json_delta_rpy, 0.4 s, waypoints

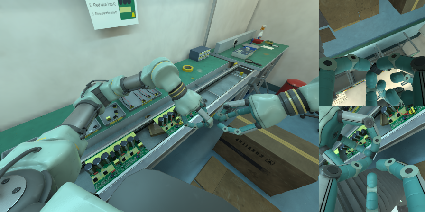R 439 -41 368, 0 71 -71, 1 -71 -71, 17, tips 0 -17 146, 14 8 147, -14 8 147. L 441 -1 324, -1 -71 -71, 99 -10 9, 14, tips 0 17 133, 10 -6 133, -13 -9 133. Base. Head 22 42. Camera 128 53 671, 67 27 -69, 38 -93 1

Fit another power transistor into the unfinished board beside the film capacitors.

{"right": {"position": {"x": -3.9, "y": 1.4, "z": 1.2}, "rotation": {"roll": -0.6, "pitch": 0.1, "yaw": -0.6}, "thumb": {"thumb_x": 0.0, "thumb_y": 0.0, "thumb_z": 0.4}, "index": {"index_x": -1.1, "index_y": -0.2, "index_z": -0.2}, "middle": {"middle_x": -0.2, "middle_y": 0.2, "middle_z": 0.1}}, "left": {"position": {"x": -3.7, "y": 1.4, "z": 1.4}, "rotation": {"roll": 0.6, "pitch": -0.4, "yaw": -0.1}, "grip": 0.00, "thumb": {"thumb_x": 0.0, "thumb_y": -4.4, "thumb_z": -2.6}, "index": {"index_x": -2.8, "index_y": 0.0, "index_z": -1.2}, "middle": {"middle_x": 7.0, "middle_y": 7.9, "middle_z": -6.0}}, "base": {"forward": -18.1, "left": -6.8, "turn_left": 4.5}, "head": {"pan": -0.1, "tilt": 0.0}}
